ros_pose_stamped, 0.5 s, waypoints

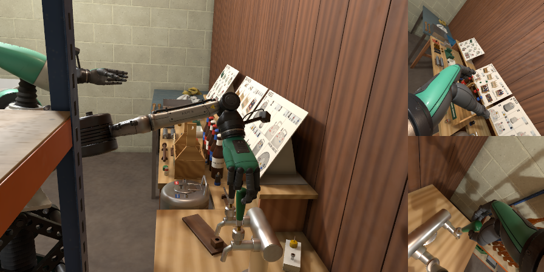R 361 -736 1121, 0 1 -100, -34 -94 -1, 26, tips 16 26 123, 23 65 125, 7 69 125, -10 40 60, -22 40 55. L 475 147 1277, 72 -69 -8, -69 -72 2, 96, tips 15 12 123, 21 -106 124, 4 -106 125, -13 -107 122, -28 -104 102. Base. Camera -179 -1202 1494, 62 72 -31, 77 -64 6
right_pose: {position: {x: 0.3608, y: -0.7363, z: 1.1211}, orientation: {x: -0.985, y: 0.173, z: 0.002, w: 0.003}}
right_gripper: {position: 0.0264}
right_thumb: {thumb_x: 0.0157, thumb_y: 0.0260, thumb_z: 0.1235}
right_index: {index_x: 0.0235, index_y: 0.0655, index_z: 0.1245}
right_middle: {middle_x: 0.0065, middle_y: 0.0694, middle_z: 0.1250}
right_ring: {ring_x: -0.0099, ring_y: 0.0403, ring_z: 0.0602}
right_little: {little_x: -0.0219, little_y: 0.0403, little_z: 0.0546}
left_pose: {position: {x: 0.4747, y: 0.1465, z: 1.2771}, orientation: {x: 0.684, y: -0.268, z: 0.627, w: 0.262}}
left_gripper: {position: 0.0960}
left_thumb: {thumb_x: 0.0150, thumb_y: 0.0120, thumb_z: 0.1231}
left_index: {index_x: 0.0211, index_y: -0.1057, index_z: 0.1242}
left_middle: {middle_x: 0.0040, middle_y: -0.1062, middle_z: 0.1253}
left_ring: {ring_x: -0.0126, ring_y: -0.1069, ring_z: 0.1215}
left_little: {little_x: -0.0281, little_y: -0.1044, little_z: 0.1022}
base: {forward: 0.0000, left: 0.0000, turn_left: 0.000}

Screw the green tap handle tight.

right_pose: {position: {x: 0.3636, y: -0.7344, z: 1.1195}, orientation: {x: -0.989, y: -0.148, z: 0.004, w: 0.008}}
right_gripper: {position: 0.0291}
right_thumb: {thumb_x: 0.0147, thumb_y: 0.0249, thumb_z: 0.1245}
right_index: {index_x: 0.0235, index_y: 0.0687, index_z: 0.1254}
right_middle: {middle_x: 0.0065, middle_y: 0.0698, middle_z: 0.1254}
right_ring: {ring_x: -0.0099, ring_y: 0.0402, ring_z: 0.0646}
right_little: {little_x: -0.0214, little_y: 0.0394, little_z: 0.0592}
left_pose: {position: {x: 0.4744, y: 0.1466, z: 1.2773}, orientation: {x: 0.684, y: -0.268, z: 0.627, w: 0.262}}
base: {forward: -0.0001, left: -0.0001, turn_left: 0.000}
